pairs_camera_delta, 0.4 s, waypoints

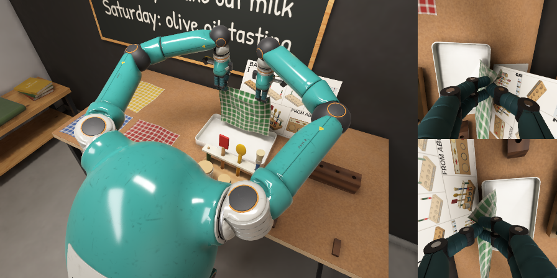R 213 -157 969, 11 54 83, -45 77 -44, 0, tips 0 -15 142, 12 -6 143, -12 -6 143. L 63 -222 1032, 11 55 83, 46 -77 45, 0, tips 0 7 145, 12 -4 146, -12 -3 146. Base. Camera 828, 0 -70 -71

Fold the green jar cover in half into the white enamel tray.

R: position x=+17 y=-37 z=+1 rotation rx=+4.5 ry=+1.9 rz=-1.9 thumb thumb_x=+0 thumb_y=+20 thumb_z=-10 index index_x=+0 index_y=-15 index_z=-9 middle middle_x=+0 middle_y=-15 middle_z=-10 | L: position x=+16 y=-39 z=+1 rotation rx=+4.6 ry=+2.0 rz=-1.9 thumb thumb_x=+0 thumb_y=-27 thumb_z=-17 index index_x=+0 index_y=+21 index_z=-12 middle middle_x=+0 middle_y=+22 middle_z=-12 | base forward=+0 left=+0 turn_left=+0.0
